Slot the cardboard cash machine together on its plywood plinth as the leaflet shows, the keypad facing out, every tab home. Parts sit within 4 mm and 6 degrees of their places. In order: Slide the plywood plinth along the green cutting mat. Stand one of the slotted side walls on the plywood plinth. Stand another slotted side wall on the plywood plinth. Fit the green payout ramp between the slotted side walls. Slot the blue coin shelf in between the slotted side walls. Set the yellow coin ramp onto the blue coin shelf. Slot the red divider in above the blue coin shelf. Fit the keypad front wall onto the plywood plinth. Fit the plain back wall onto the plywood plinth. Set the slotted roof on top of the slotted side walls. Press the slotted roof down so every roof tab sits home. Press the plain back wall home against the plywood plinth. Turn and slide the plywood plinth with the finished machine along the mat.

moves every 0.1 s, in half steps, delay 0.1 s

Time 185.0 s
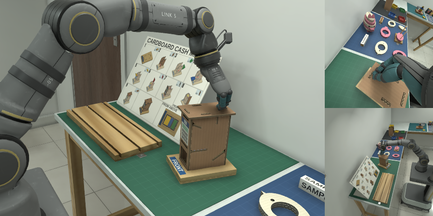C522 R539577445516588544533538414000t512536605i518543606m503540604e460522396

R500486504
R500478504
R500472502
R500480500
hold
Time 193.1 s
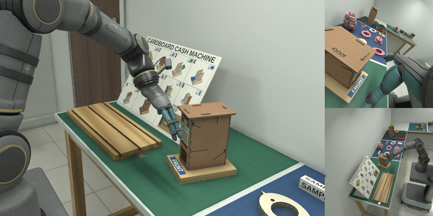C522 R506595436528596509532500405081t513469589i518611590m504611591e445515396

R519602506503502492500i500499500
R519584506503502492500
R517566506
R515548506
R510528501
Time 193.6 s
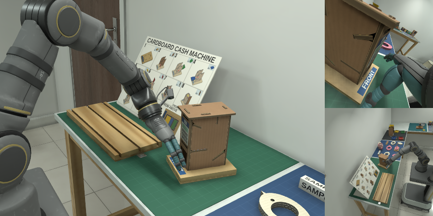C522 R509613437532594510531500405081t513469589i518610590m504611591e449522405

hold
hold
hold
R504506500
R506512501
R510522501
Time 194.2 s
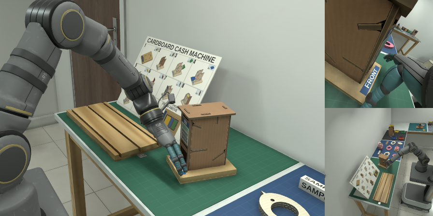C522 R510615437532594510531500405081t513469589i518610590m504611591e450523406

R510526503e515516508
R512530503
R510528503
R508522501
R506514501
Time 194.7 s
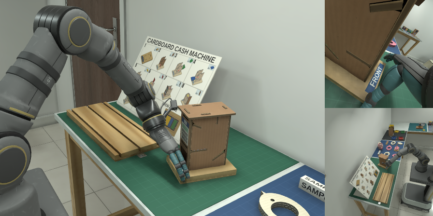C522 R512621438532594510531500405081t513469589i518610590m504611591e453527408

hold
hold
hold
Rt500502502i500495503m500497502
Rt500508507i500490508m500492507
Rt500511509i500487509m500488509
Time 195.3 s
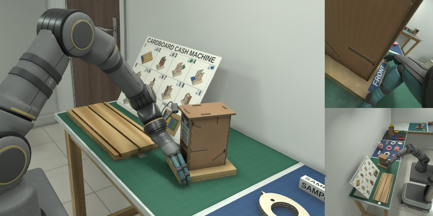C522 R513622438532594510531500405081t513470591i518606593m504608593e453528409

Rt500505506i500488509m500488509
Rt500497497i500499500m500487508
Rt499502500i500494503m500499499
Ri500494502m500501497
R507502507502494500500t499507504i500492504m500500498
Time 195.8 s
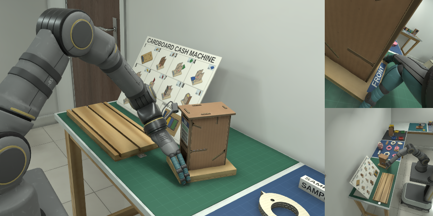C522 R513621438532594510531500405081t514471592i518602597m504602598e453527408

R515502514502484500500t499508505
R528502523500472500500m500497501
R539502530500460500500
R548502536500454500500t499504502
R552502536500450500500
